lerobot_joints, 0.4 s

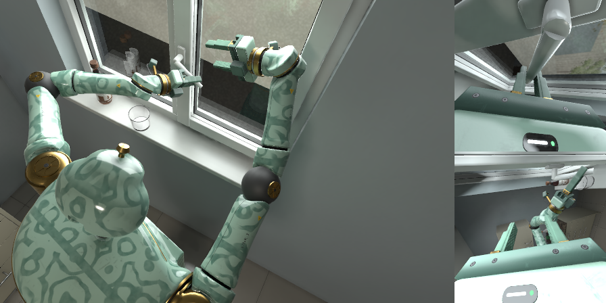R joints 104 -8 -42 32 -98 98 4, 495 137 628, -13 93 -36, 20 -33 -92, 58. L joints 89 67 -87 118 46 -47 -42, 560 257 396, 91 -27 -32, 15 -51 85, 17. Torso joints 722. Camera -29 -257 1191, 47 26 -84, 64 -76 12
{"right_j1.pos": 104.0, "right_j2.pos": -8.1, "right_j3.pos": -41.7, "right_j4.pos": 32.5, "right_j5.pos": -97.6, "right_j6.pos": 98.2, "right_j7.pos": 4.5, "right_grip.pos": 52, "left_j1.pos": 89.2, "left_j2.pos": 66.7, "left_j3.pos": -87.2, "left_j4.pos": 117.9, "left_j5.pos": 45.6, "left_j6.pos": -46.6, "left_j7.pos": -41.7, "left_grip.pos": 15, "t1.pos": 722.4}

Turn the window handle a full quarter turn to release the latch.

{"right_j1.pos": 99.3, "right_j2.pos": -8.7, "right_j3.pos": -39.7, "right_j4.pos": 41.6, "right_j5.pos": -107.9, "right_j6.pos": 87.9, "right_j7.pos": 30.9, "right_grip.pos": 44, "left_j1.pos": 78.5, "left_j2.pos": 66.6, "left_j3.pos": -76.3, "left_j4.pos": 116.8, "left_j5.pos": 26.9, "left_j6.pos": -36.5, "left_j7.pos": -18.7, "left_grip.pos": 0, "t1.pos": 722.6}
